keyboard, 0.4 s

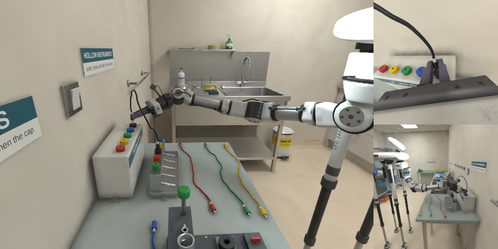R -234 283 871, -88 34 -34, -36 1 93, 14. Base. Camera 1325, 0 35 94, 100 -1 0

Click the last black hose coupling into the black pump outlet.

> f18 l1 x14
